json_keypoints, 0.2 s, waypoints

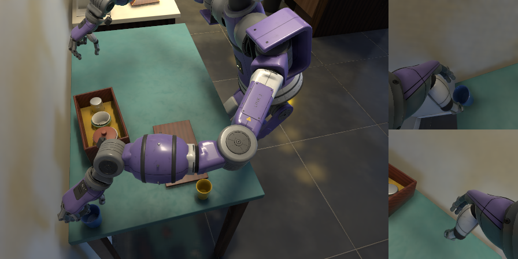R 568 -297 152, 0 0 -100, 100 0 0, 51, tips 15 13 124, 24 80 125, 6 80 125, -10 40 66. L 672 329 94, 0 0 -100, -99 -17 0, 67, tips 15 -5 124, 24 -88 125, 7 -88 125, -10 -40 66. Base. Camera 537 707 820, -26 -57 -77, -93 37 4
{"right": {"points": [568.3, -296.4, 272.3, 532.4, -296.8, 152.4, 603.5, -296.9, 152.2], "thumb": [14.7, 13.4, 124.3], "index": [24.0, 79.6, 125.2], "middle": [6.5, 79.5, 125.2], "ring": [-10.0, 40.2, 66.0]}, "left": {"points": [671.3, 329.6, 213.7, 628.7, 321.9, 93.6, 714.9, 336.6, 93.9], "thumb": [14.6, -5.5, 124.3], "index": [24.1, -87.9, 125.4], "middle": [6.6, -88.0, 125.1], "ring": [-9.8, -40.0, 66.0]}, "base": [0.0, 0.0, 0.000]}

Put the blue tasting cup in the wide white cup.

{"right": {"points": [568.3, -296.3, 272.2, 532.5, -296.7, 152.3, 603.4, -296.8, 152.1], "thumb": [14.8, 13.3, 124.3], "index": [24.0, 79.0, 125.2], "middle": [6.4, 79.1, 125.1], "ring": [-10.0, 40.2, 65.3]}, "left": {"points": [671.7, 328.7, 185.9, 629.0, 321.1, 65.8, 715.0, 335.3, 65.9], "thumb": [14.7, -5.4, 124.3], "index": [24.1, -88.1, 125.3], "middle": [6.6, -88.2, 125.1], "ring": [-9.8, -40.1, 64.5]}, "base": [-0.3, 0.2, 0.000]}
